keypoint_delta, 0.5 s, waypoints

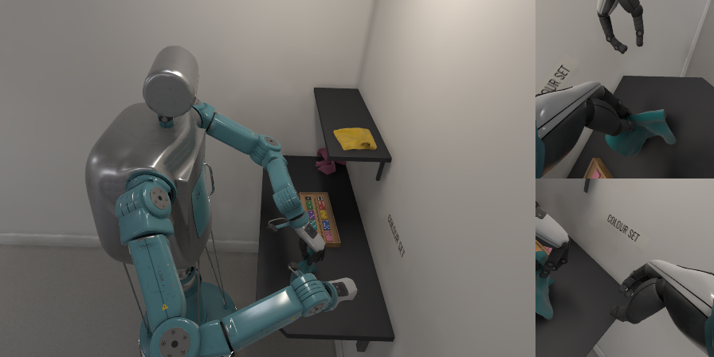R 206 798 504, 4 96 29, 95 -13 29, 30, tips 15 24 125, 21 69 125, 4 69 125. L 154 845 665, -1 100 0, -85 -1 53, 0, tips 14 -37 125, 22 -50 125, 4 -50 125. Base. Camera 961, 2 61 79, 100 -3 0

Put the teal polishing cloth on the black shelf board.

R500500500t500500500i500500500m500500500 L483448527519501489520497491t507455474i495529483m501513492 B500500500
